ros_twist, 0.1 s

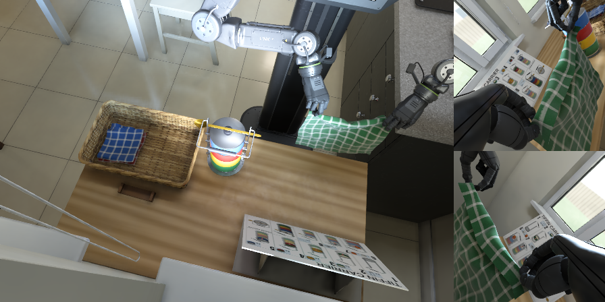R 276 26 285, 17 11 -98, 82 53 21, 0, tips 13 38 102, 19 46 104, 5 46 104, -8 36 47, -18 35 43. L 264 254 274, 8 -5 -100, -83 54 -9, 0, tips 13 -34 102, 19 -46 105, 5 -46 103, -8 -36 47, -18 -35 43. Base. Camera 839 -158 1069, -42 -6 -91, -22 97 4

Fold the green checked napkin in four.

right_twist: {linear: {x: -0.121, y: -0.007, z: -0.070}, angular: {x: 0.03, y: -0.07, z: 0.01}}
right_gripper: {position: 0.000}
right_thumb: {thumb_x: 0.000, thumb_y: 0.000, thumb_z: 0.000}
right_index: {index_x: 0.000, index_y: 0.000, index_z: 0.000}
right_middle: {middle_x: 0.000, middle_y: 0.000, middle_z: 0.000}
right_ring: {ring_x: 0.000, ring_y: 0.000, ring_z: 0.000}
right_little: {little_x: 0.000, little_y: 0.000, little_z: 0.000}
left_twist: {linear: {x: -0.092, y: 0.004, z: -0.051}, angular: {x: -0.02, y: -0.04, z: -0.06}}
left_gripper: {position: 0.000}
left_thumb: {thumb_x: 0.000, thumb_y: 0.000, thumb_z: 0.000}
left_index: {index_x: 0.000, index_y: 0.000, index_z: 0.000}
left_middle: {middle_x: 0.000, middle_y: 0.000, middle_z: 0.000}
left_ring: {ring_x: 0.000, ring_y: 0.000, ring_z: 0.000}
left_little: {little_x: 0.000, little_y: 0.000, little_z: 0.000}
cmd_vel: {linear: {x: 0.000, y: 0.000}, angular: {z: 0.00}}
